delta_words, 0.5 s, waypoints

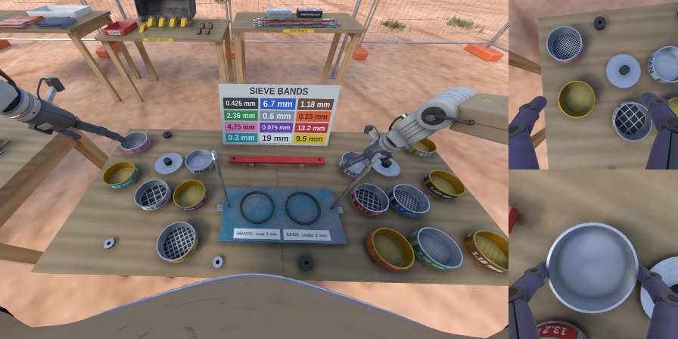R 396 513 408, -9 96 25, 95 0 33, 101, tips 0 -61 146, 0 57 147. L -448 334 362, 4 91 42, 100 0 -9, 119, tips 0 69 146, 0 -67 147. Base. Camera 544, 0 80 59, 100 0 0

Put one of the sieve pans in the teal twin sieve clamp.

R left 42 up 41 near 13 close 15t500520501i500470499 L right 59 down 38 away 19 tipaway 1 cw 7 open 1t500500500i500500499 B500500500
